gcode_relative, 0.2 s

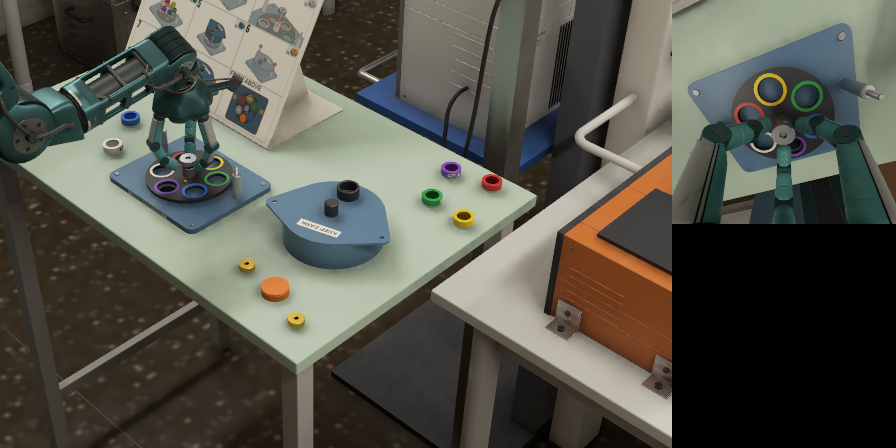R 519 106 934, -1 -1 -100, -65 -76 1, 33, tips 0 -26 152, 21 12 152, -21 12 152. Base. Camera -206 -1254 1979, 48 63 -61, 80 -60 1

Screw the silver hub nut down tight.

G91 G1 X-0.1 Y0.0 Z-0.3 A0.1 B-0.2 C23.8 S37.6
M100 (index) 1.0 -0.4 0.0
M100 (middle) -1.1 -0.4 0.0
